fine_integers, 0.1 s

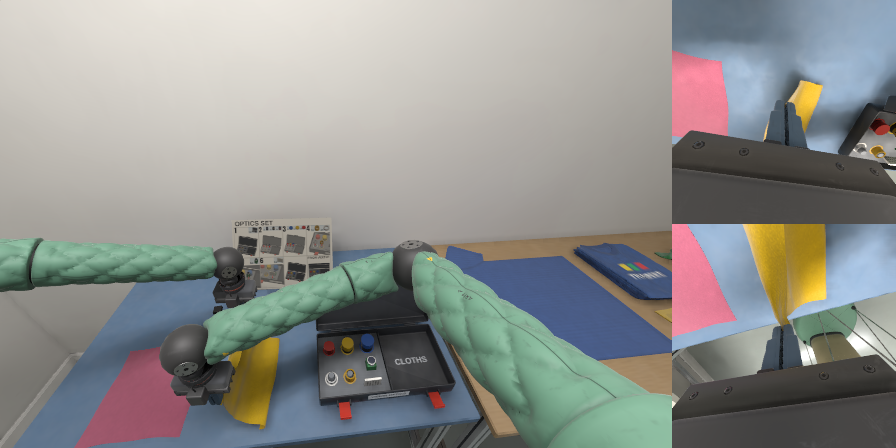R 410 297 162, -1 -1 -100, 8 -100 1, 2. L 650 316 163, 0 0 -100, 8 -100 0, 2. Base. Camera 154 10 835, 83 2 -55, 2 -100 0
41038,29741,16245,31340,1193,-82,178,64963,31572,16307,-31385,-1256,34,197,0,0,0

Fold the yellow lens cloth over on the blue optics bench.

40809,31447,14696,31364,1199,-61,215,64738,33286,14734,-31379,-1255,19,481,0,3,0
